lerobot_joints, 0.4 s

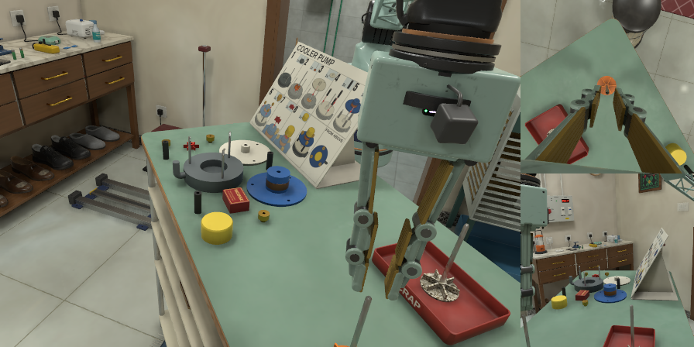R joints -5 65 34 0 75 0, 1144 106 186, 12 1 -99, 9 -100 0, 26. Torso joints 158. Camera 1507 66 499, -82 -26 -50, -35 93 8
{"j1.pos": -5.4, "j2.pos": 65.1, "j3.pos": 33.6, "j4.pos": 0.0, "j5.pos": 74.6, "j6.pos": 0.1, "grip.pos": 15, "t1.pos": 157.9}

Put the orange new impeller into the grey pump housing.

{"j1.pos": -5.4, "j2.pos": 66.2, "j3.pos": 34.4, "j4.pos": -0.1, "j5.pos": 72.5, "j6.pos": 0.1, "grip.pos": 15, "t1.pos": 157.8}
